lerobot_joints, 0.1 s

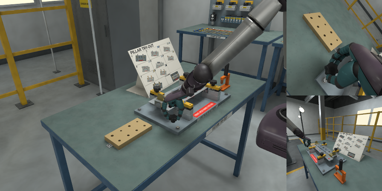R joints -33 22 1 118 -59 8 68, 457 257 72, 0 0 -100, 92 38 0, 29, tips 15 22 124, 23 66 125, 7 66 125, -10 42 56, -22 42 51. Torso joints 686. Base. Camera -56 916 591, 65 -62 -45, -70 -71 -4
{"j1.pos": -33.1, "j2.pos": 21.8, "j3.pos": 0.7, "j4.pos": 117.6, "j5.pos": -59.2, "j6.pos": 8.1, "j7.pos": 67.8, "grip.pos": 30, "thumb_x.pos": 15.1, "thumb_y.pos": 22.3, "thumb_z.pos": 124.3, "index_x.pos": 23.4, "index_y.pos": 65.8, "index_z.pos": 125.5, "middle_x.pos": 6.6, "middle_y.pos": 66.2, "middle_z.pos": 125.2, "ring_x.pos": -9.8, "ring_y.pos": 42.0, "ring_z.pos": 56.4, "little_x.pos": -21.8, "little_y.pos": 41.7, "little_z.pos": 51.4, "t1.pos": 685.5, "forward.pos": 0.0, "left.pos": 0.0, "turn_left.pos": 0.0}

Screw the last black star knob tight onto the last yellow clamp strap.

{"j1.pos": -7.9, "j2.pos": 21.4, "j3.pos": 23.3, "j4.pos": 118.3, "j5.pos": -49.7, "j6.pos": 7.0, "j7.pos": 43.3, "grip.pos": 14, "thumb_x.pos": 17.8, "thumb_y.pos": 50.8, "thumb_z.pos": 115.5, "index_x.pos": 21.5, "index_y.pos": 50.5, "index_z.pos": 120.6, "middle_x.pos": 5.3, "middle_y.pos": 52.0, "middle_z.pos": 119.9, "ring_x.pos": -10.6, "ring_y.pos": 42.7, "ring_z.pos": 55.6, "little_x.pos": -21.2, "little_y.pos": 40.9, "little_z.pos": 52.1, "t1.pos": 686.0, "forward.pos": 0.0, "left.pos": -0.2, "turn_left.pos": 0.0}
